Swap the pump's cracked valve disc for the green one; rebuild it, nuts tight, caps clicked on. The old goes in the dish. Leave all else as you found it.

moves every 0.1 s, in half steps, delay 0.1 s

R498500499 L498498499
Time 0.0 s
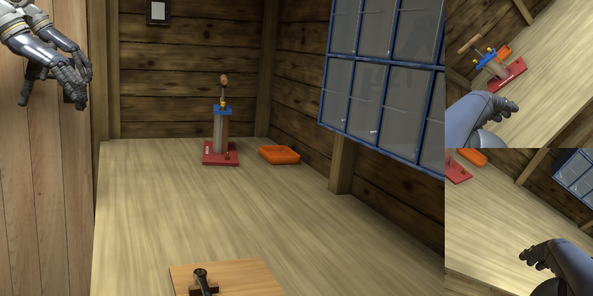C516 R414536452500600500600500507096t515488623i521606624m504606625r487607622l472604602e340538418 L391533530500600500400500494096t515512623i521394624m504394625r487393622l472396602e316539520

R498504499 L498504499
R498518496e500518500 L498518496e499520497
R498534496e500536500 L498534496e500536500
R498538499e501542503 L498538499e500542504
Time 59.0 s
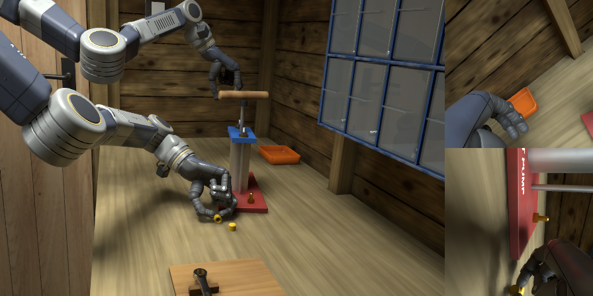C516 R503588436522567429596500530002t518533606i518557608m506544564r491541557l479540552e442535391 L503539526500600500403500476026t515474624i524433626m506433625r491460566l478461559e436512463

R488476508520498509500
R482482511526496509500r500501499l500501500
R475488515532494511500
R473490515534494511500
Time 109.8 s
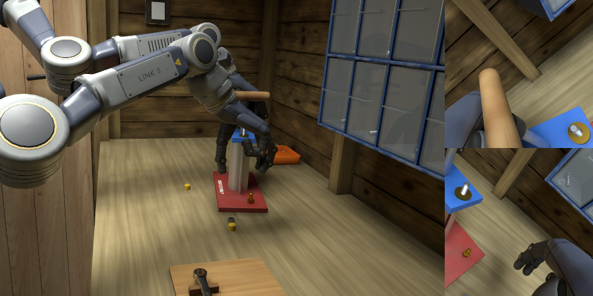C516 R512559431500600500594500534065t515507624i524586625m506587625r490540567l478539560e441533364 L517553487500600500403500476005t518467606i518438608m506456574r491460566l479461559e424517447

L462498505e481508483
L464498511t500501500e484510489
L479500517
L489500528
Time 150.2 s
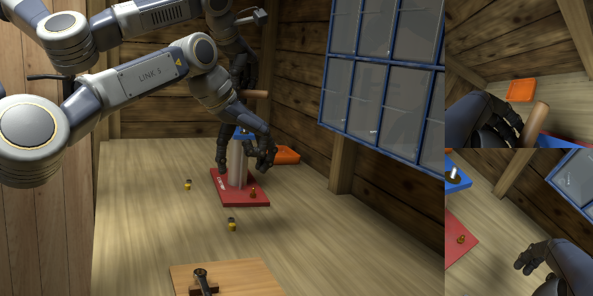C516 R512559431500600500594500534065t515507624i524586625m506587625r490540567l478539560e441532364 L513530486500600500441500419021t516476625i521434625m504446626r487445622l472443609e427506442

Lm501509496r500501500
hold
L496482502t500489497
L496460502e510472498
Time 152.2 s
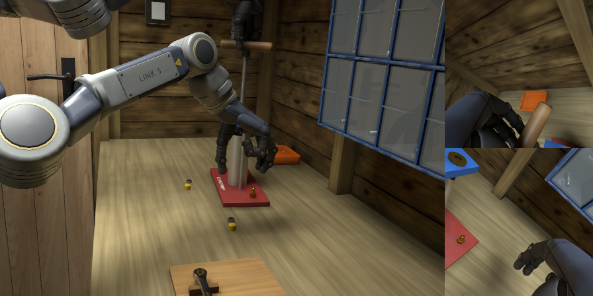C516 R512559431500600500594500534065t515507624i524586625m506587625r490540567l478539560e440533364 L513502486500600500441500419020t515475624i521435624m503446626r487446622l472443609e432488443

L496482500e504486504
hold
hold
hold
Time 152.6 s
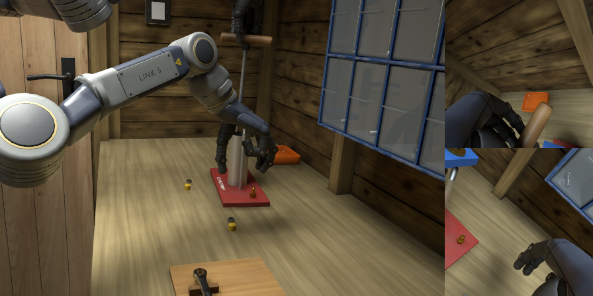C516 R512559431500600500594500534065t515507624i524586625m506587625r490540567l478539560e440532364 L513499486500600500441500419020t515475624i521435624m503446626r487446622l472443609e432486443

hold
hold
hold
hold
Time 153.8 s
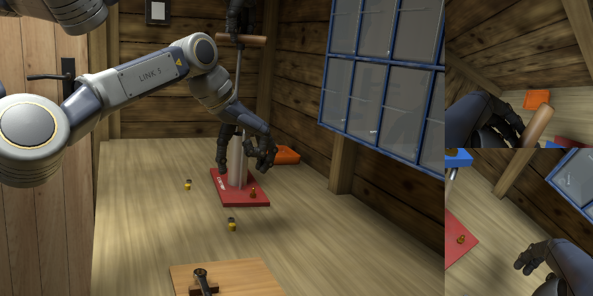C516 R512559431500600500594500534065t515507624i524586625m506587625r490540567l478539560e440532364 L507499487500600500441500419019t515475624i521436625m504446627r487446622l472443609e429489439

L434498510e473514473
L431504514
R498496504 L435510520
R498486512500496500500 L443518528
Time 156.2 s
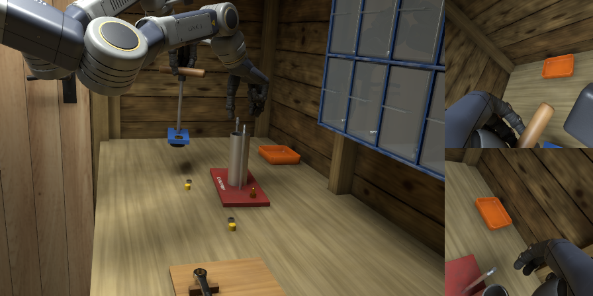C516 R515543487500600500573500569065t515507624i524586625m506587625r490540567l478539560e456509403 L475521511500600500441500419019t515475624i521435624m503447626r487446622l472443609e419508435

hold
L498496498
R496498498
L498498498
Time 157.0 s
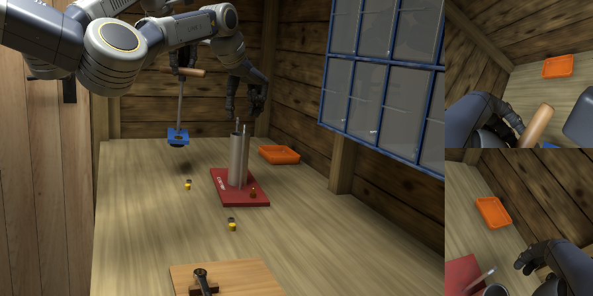C516 R514543487500600500573500569065t515507624i524586625m506587625r490540567l478539560e456509403 L475521510500600500441500419019t515475624i521435624m503447626r487446622l472443609e419508435

R498508498
R498518498e500502498
R498528500
R498534500
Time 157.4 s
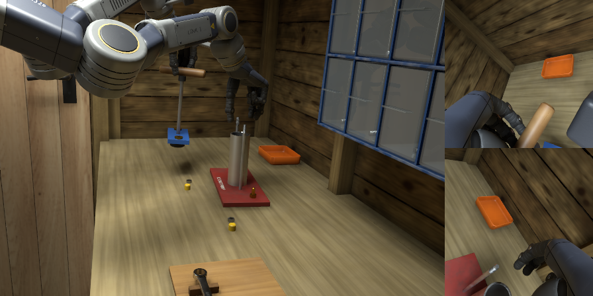C516 R514546487500600500573500569065t515507624i524586625m506587625r490540567l478539560e456510402 L475521510500600500441500419019t515475624i521435624m503447626r487446622l472443609e419508435

R496540500 Lt498487497i500501500
R496542500
R496536500
R496530500
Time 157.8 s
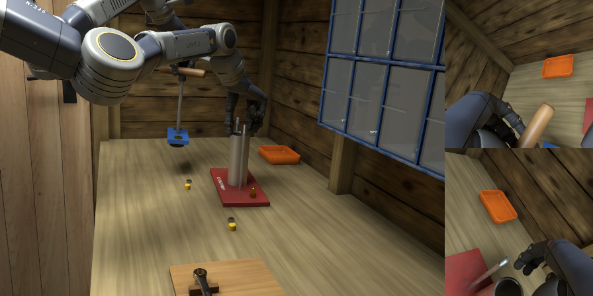C516 R514555487500600500573500569065t515507624i524586625m506587625r490540567l478539560e454514402 L475521510500600500441500419019t515475624i521435625m503447626r487446622l472443609e419508435

R498516500
hold
hold
Rt500504500i500496500m500496500
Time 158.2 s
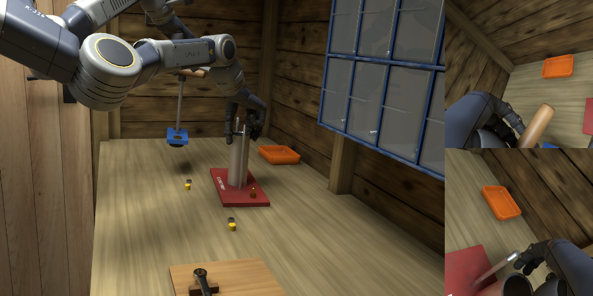C516 R514558487500600500573500569065t515507624i524586625m506587625r490540567l478539560e454514403 L475521510500600500441500419019t515475624i521435625m503446626r487446622l472443609e419508435

Rt500505500i500495500m500495500
Ri500495500m500495500
Rt500504500i500495500m500495500
Rt500504500i500495500m500495500
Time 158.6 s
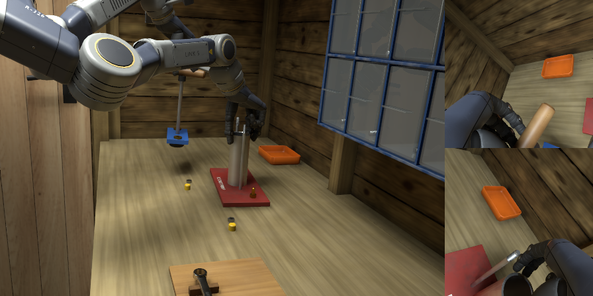C516 R514558487500600500573500569056t515511624i524581625m506582625r490540567l478539560e454514403 L475521510500600500441500419019t515475624i521435625m503446626r487446622l472443609e419508435

Rt500504500i500495500m501495500
Rt500504500i500495500m501495500
Rt500504500i500495500m500495500
Rt500499500i500495500m500495500
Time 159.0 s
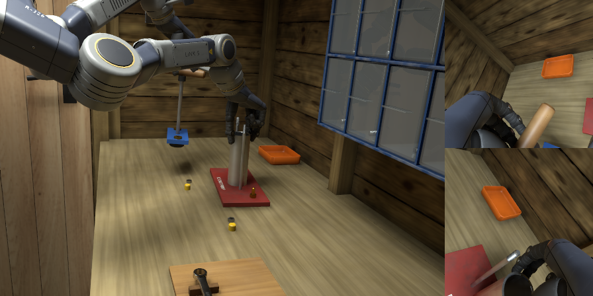C516 R514558487500600500573500569046t515515624i524576625m507576625r490540567l478539560e454514403 L475521510500600500441500419019t515475624i521435625m503446626r487446622l472443609e419508435

Ri500501500m500495500
Ri500501500m500495500
Rt500505500i500498500m500499500r500500499
Rt500512499i499494499m500497499r500500498l501500498
Rt501517498i499492499m500495498r500500497l501500497
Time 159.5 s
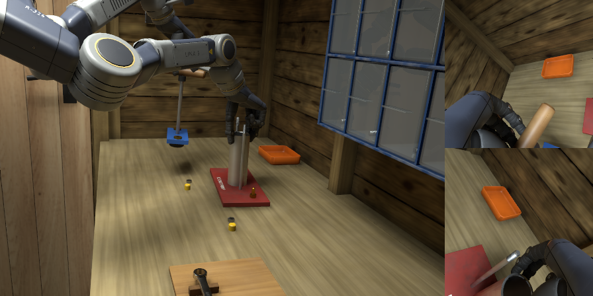C516 R514558487500600500573500569045t515514625i524574626m506573626r490540566l478539560e454514403 L475521510500600500441500419019t515475624i521435625m503446626r487446622l472443609e419508435

Ri499493499m500493498r500500497
Rt501516497i499491498m500492497r500500497l501500497
Rr500500497
Rr500500497l501500498
Rr500500497l500500498
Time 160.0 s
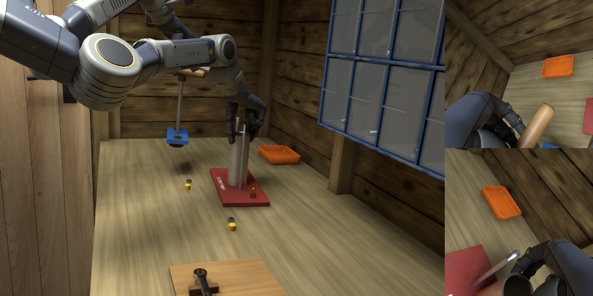C516 R514558487500600500573500569042t515515624i524572625m507572625r490540561l480539555e454515403 L475521510500600500441500419019t515475624i521435625m503446626r487446622l472443609e419508435

hold
Rr500501497l500500498
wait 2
Rr499501498l500501499
R496496500 Lm502510495
hold
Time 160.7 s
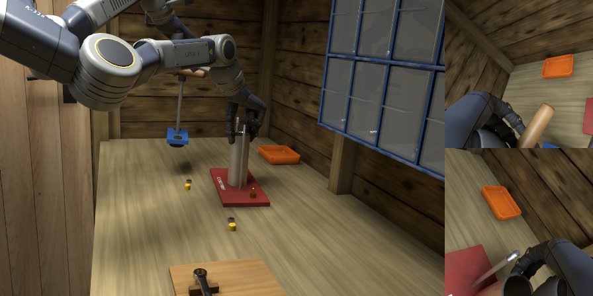C516 R514558487500600500573500569042t515515624i524572625m507572625r490541557l479540552e454515403 L475521510500600500441500419019t515475624i521435625m503446626r487446622l472443609e419508435

Rr500502499l500501499
R498496498
hold
hold
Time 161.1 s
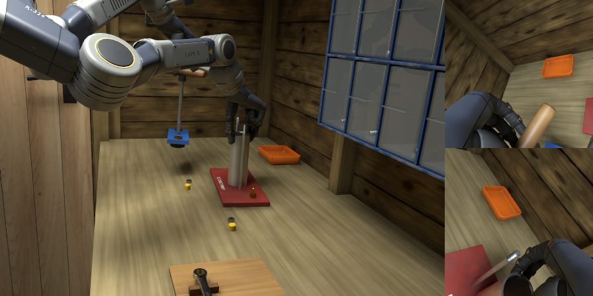C516 R514558487500600500573500569042t515515624i524572625m507572625r490543556l478541551e454515403 L475521510500600500441500419019t515475624i521435625m504446626r487446622l472443609e419508435

R496490500
R496484500
R498482498
R498480498
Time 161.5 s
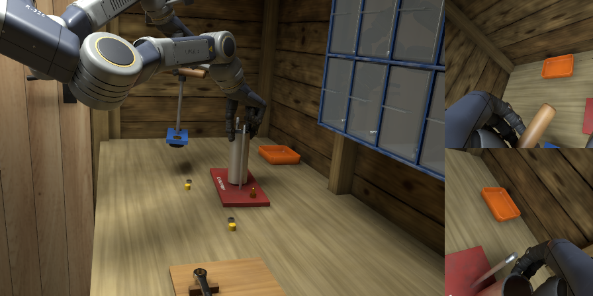C516 R514556487500600500573500569042t515515624i524572625m507572625r490543556l478541551e454514402 L475521510500600500441500419019t515475624i521435625m504446626r487446622l472443609e419508435

R498466498
R492454498
R470462495
R448480492e501510472
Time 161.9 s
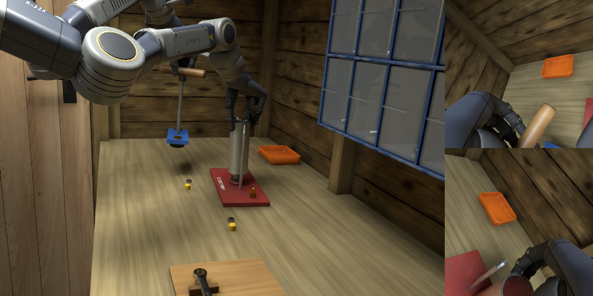C516 R512549486500600500573500569042t515515624i524572625m507572625r490543556l478541551e455513401 L475522511500600500441500419019t515475624i521435625m504446626r487446622l472443609e419508435

R441494484
R447496472
R464498451
R484498427
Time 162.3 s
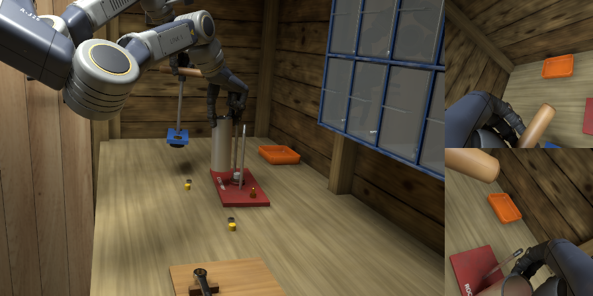C516 R501548480500600500573500569042t515515624i524572625m507572625r490543556l478541551e454518392 L475521511500600500441500419019t515475624i521435625m504446626r487446622l472443609e419508435

R505500412
R519498407
R531498405500504500500e490510438
R541500407500508500500e492502444
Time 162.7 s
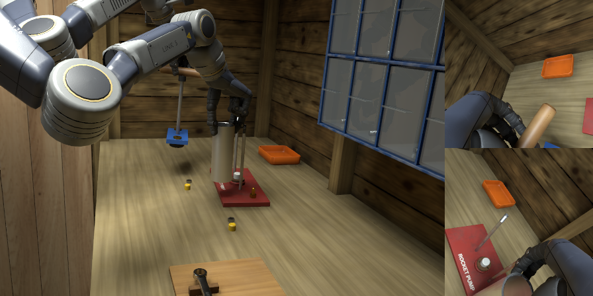C516 R506548460501600500574500568042t515515624i524572625m507572625r490543556l478541551e451523377 L475522510500600500441500419019t515475624i521435625m504446626r487446622l472443609e419508435

R549500410500510500500
R555500410500510500500
R559500410498510500500
R559500412498510500500
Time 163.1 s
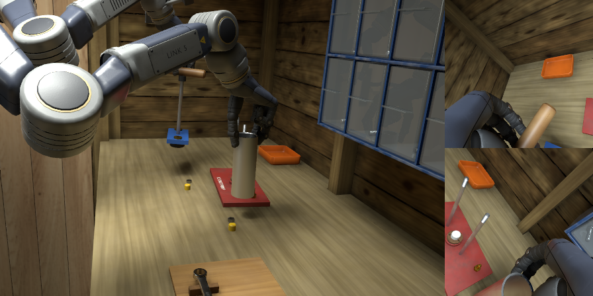C516 R518549440500600500578500562042t515515624i524572625m507572625r490543556l478541551e449523368 L475521510500600500441500419019t515475624i521435625m504446626r487446622l472443609e419508435

R559500412500512500500
R555502416500510500500e503484476
R540512437500508500500e501488482
R525526461
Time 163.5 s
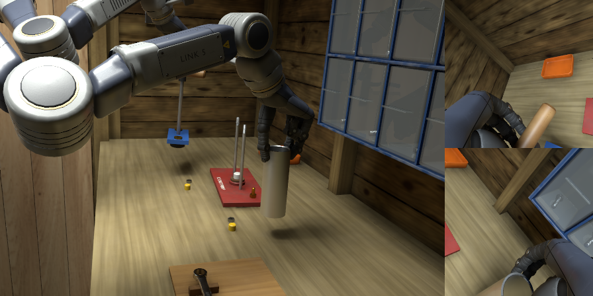C516 R530550423500600500583500556042t515515624i524572625m507572625r490543556l478541551e449521363 L475521510500600500441500419019t515475624i521435625m504446626r487446622l472443609e419508435

R511542482i500493499m499493498l500501500 Lt500487497m501511494
R500546496
R496538502498502498500
R496524502
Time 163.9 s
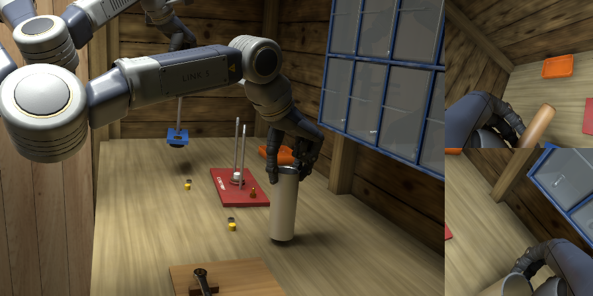C516 R532560420500600500583500555042t515515624i524573625m506572625r490543556l478542551e447524363 L475521510500600500441500419019t515475624i521435625m504446626r487446622l472443609e419508435

R496508502
R496500502
hold
hold
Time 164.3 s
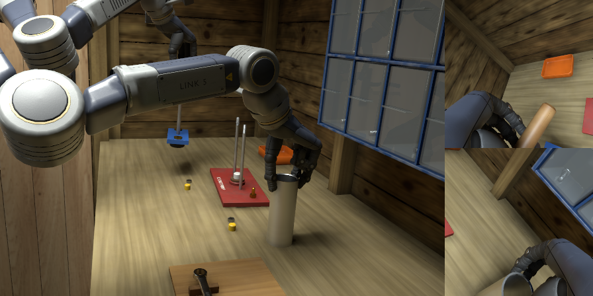C516 R532562420500600499584500555042t515515624i524573625m506572625r490543556l478542551e447525363 L475521510500600500441500419019t515475624i521435625m504446626r487446622l472443609e419508435

hold
hold
R498496502
hold
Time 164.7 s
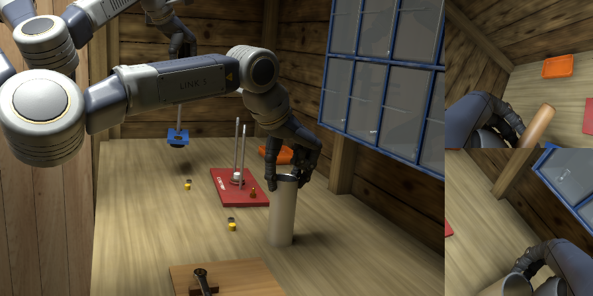C516 R532562420500600499584500555042t515515624i524573625m506572625r490543556l478542551e447525364 L475521510500600500441500419019t515475624i521435625m504446626r487446622l472443609e419508435

hold
hold
hold
R498498502t501511499i499495499m500495499
Rt500502500i500499500m500499500
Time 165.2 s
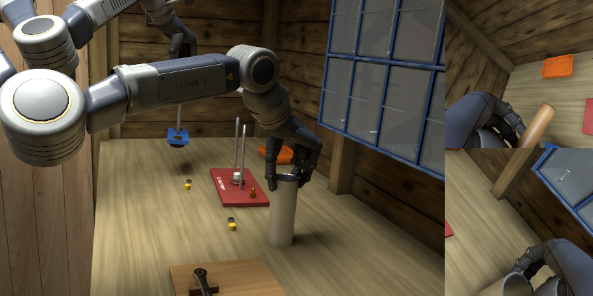C516 R532562420500600499584500555043t515515624i524573625m506572625r490543556l478542551e447525364 L475521510500600500441500419019t515475624i521435625m504446626r487446622l472443609e419508435

Rt500499500i500501500m500501500
R496498500t500498500i500503500m500502500
Rt500497500i500504500m500504500
Rt500495500i500507500m500507500r500500501l500500501
Rt500493500i500510500m500511500r500500503l501498503
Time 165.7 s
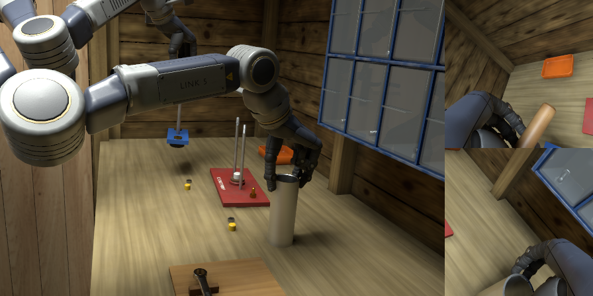C516 R532562420500600499584500555051t515511624i524577626m506577625r490543556l478542551e447525364 L475521510500600500441500419019t515475624i521435625m504446626r487446622l472443609e419508435

Rt500496500r500499503l501497504
Rt500499500r500498507l500499504
Ri499501500r500499504l500500503
R498492502r500500504l500500503
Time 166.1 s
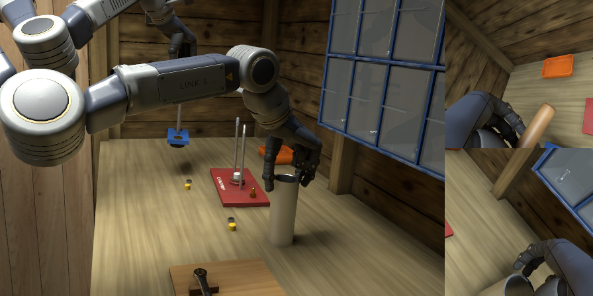C516 R532562420500600499584500555063t515508624i524585626m506585625r490541562l478540556e447525364 L475521510500600500441500419019t515475624i521435625m504446626r487446622l472443609e419508435

R498470502r500500502
R496452502r500500502
R496448500l501500502
R498458500r500499502
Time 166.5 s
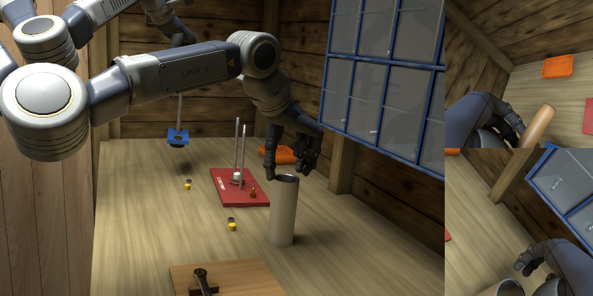C516 R532554420500600499584500555062t515508624i524585626m506585625r490541565l478539558e448522363 L475521510500600500441500419019t515475624i521435625m504446626r487446622l472443609e419508435

R498470502
R498482502
R496492502
hold
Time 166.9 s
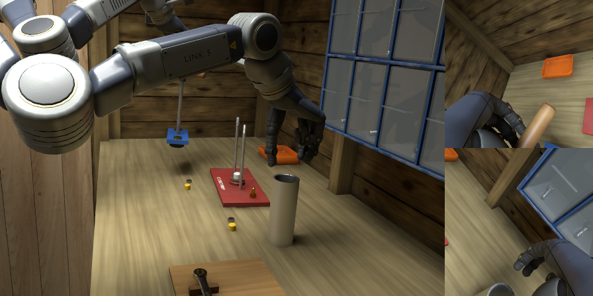C516 R532549421500600499584500555062t515508624i523585626m506585625r490540566l479540560e449520363 L475521510500600500441500419019t515475624i521435625m504446626r487446622l472443609e419508435

hold
hold
Ri500501500
Rt500497501i499504501m500492498
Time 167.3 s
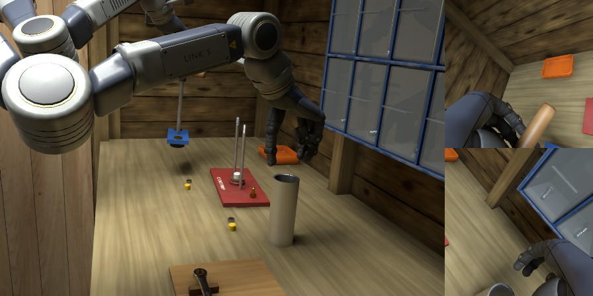C516 R532549421500600499584500555062t515508624i523585626m506585625r490540566l479540560e449520363 L475521510500600500441500419019t515475624i521435625m504446626r487446622l472443609e419508435

Rt500490501i496512501m499474486
Rt500484500i493517499m499464468
Rt500484498i493515497m501468456
Rm501484464
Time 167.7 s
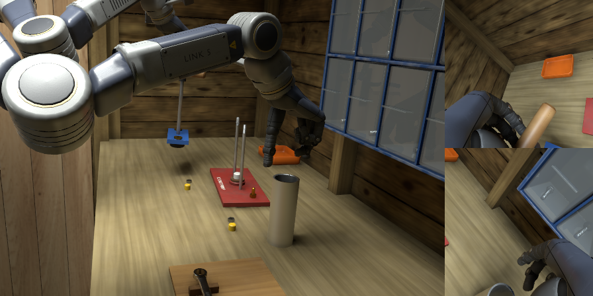C516 R532549421500600499584500555068t515493624i517603625m505549595r490540566l479540560e449521363 L475521510500600500441500419019t515475624i521435625m504446626r487446622l472443609e419508435

Rm501495485
Rm500499494
Rm500500497
hold
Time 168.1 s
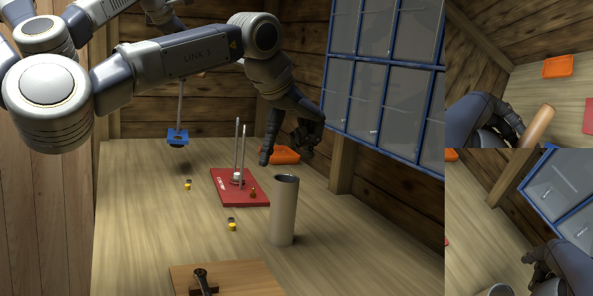C516 R532549421500600499584500555070t515489623i515603625m506544576r490540566l479540560e449521363 L475521510500600500441500419019t515475624i521435625m504446626r487446622l472443609e419508435

hold
R488494508500484496500t501511501i500493501
R479490515498468492500t501515501i500488501e498498490
R475488517496464490500t500514500i499489500
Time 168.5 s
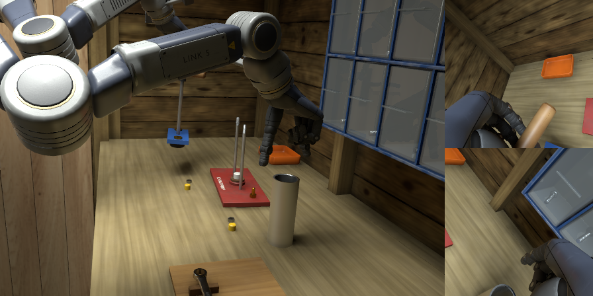C516 R530549422503600499577498564058t515498625i515596627m506544575r490540566l479540560e449521362 L475521510500600500441500419019t515475624i521435625m504446626r487446622l472443609e419508435

R475486519496464490500t500511500i500494499
R475488519496464490500t500513500i500493499
R475488517496464490500t500514500i500489500
R475490517496464492500t500512500i500489500
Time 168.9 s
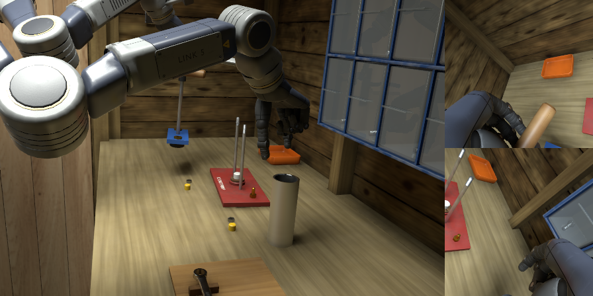C516 R526546426512599498556495583036t515513624i515585626m506544575r490540566l479540560e448521361 L475521510500600500441500419019t515475624i521435625m504446626r487446622l472443609e419508435

R475488519496464492500t500510500i500488500
R475488519498464490500t500508500i500488500
R475488517498464490500t500500499i500496500
R475490517496464490500t500510498i501488498m500500498r500500498l500500498
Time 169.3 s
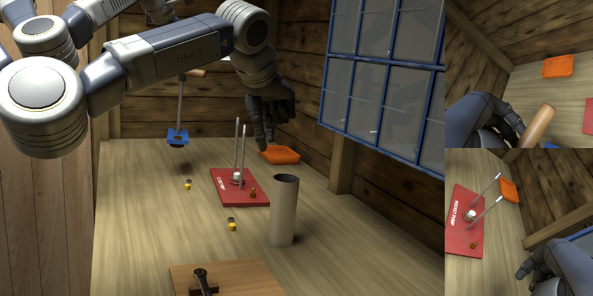C516 R521544429519598500531494595020t515523624i515572626m506544574r490540566l479540560e448521360 L475521510500600500441500419019t515475624i521435625m504446626r487446622l472443609e419508435

R477490517496464490500t500502500i500496500m500499500r499500500l500499500
R477492517496464492500e508488502
R477494517496464492500t500502500i500496499m500500501r500500501l500500501
R477496517496464490500t501514496i502484495m500500498r500501498l500501498
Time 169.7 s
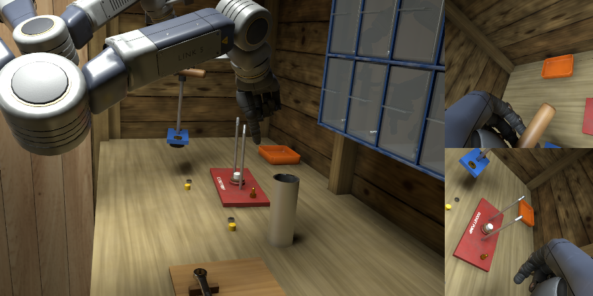C516 R517543433526597504503495600014t515526624i515567625m506543574r490540566l479539559e449520361 L475521510500600500441500419019t515475624i521435625m504446626r487446622l472443609e419508435

R479496517496464490500t500500501i500501500m500501500r501500500l501500500
R479496517496464490500t500496501r500500501l500500501
R477500521496466490500i498510503
R469508533499478484500
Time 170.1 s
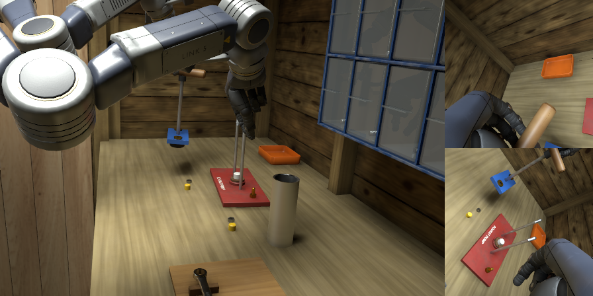C516 R513542437532594509475499597014t515527624i516567625m506544574r490540566l478539560e450519363 L475521510500600500441500419019t515475624i521435625m504446626r487446622l472443609e419508435

R458518547503492478500
R450534560505504474500e464550499
R446548570507510470500
R445556576507514468500
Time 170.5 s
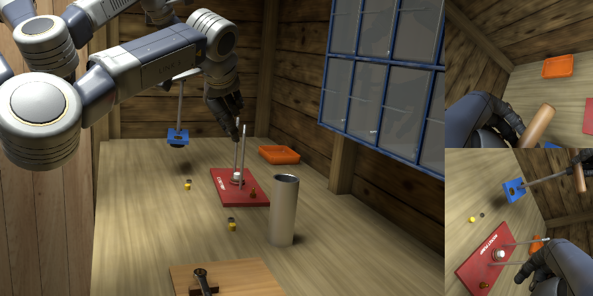C516 R504549450549586512475501597015t515526624i515568626m506544574r490540566l478539560e443529363 L475521510500600500441500419019t515475624i521435625m504446626r487446622l472443609e419508435

R451558576507514468500
R465556575507510470500
R480554571507508474500
R496546564505506482500
